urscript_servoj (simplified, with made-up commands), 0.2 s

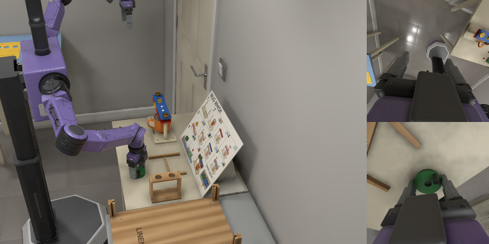R joints 105 92 45 123 -85 -78 102, 349 -386 14, 0 0 -100, -70 -71 0, 67. L joints 151 44 46 84 -8 -124 69, 499 309 433, 0 0 -100, 0 -100 0, 94. Torso joints 827. Base. Camera 35 -1701 1227, 30 76 -57, 93 -35 3
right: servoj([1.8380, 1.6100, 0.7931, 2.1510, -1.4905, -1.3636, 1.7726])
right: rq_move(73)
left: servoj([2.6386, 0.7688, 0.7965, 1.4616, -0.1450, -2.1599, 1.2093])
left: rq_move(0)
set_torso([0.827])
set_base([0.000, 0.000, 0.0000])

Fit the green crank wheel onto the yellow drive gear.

right: servoj([1.8396, 1.6117, 0.7949, 2.1522, -1.4873, -1.3683, 1.7732])
right: rq_move(113)
set_base([0.000, 0.000, 0.0003])
